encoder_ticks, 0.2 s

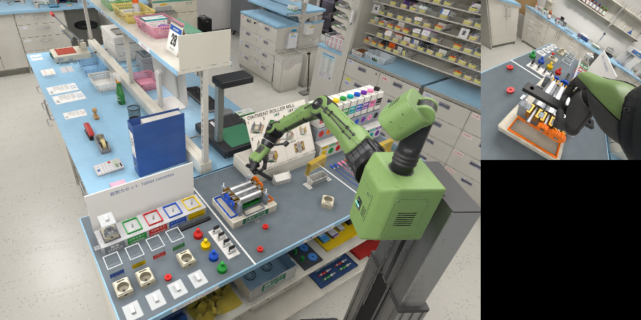R joints -53 98 67 49 75, 364 -551 181, -1 13 -99, 83 55 6, 6, tips 18 32 107, 19 60 109, 6 45 63, -10 43 56. Torso joints 859. Base. Camera 595 757 1209, -9 -81 -58, -100 7 5
1442,3159,2806,2606,2899,6,18,32,107,19,60,109,6,45,63,-10,43,56,859,0,0,2048

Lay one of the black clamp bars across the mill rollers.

1442,3157,2810,2599,2906,0,18,37,104,19,52,105,6,45,63,-10,43,56,859,0,0,2048
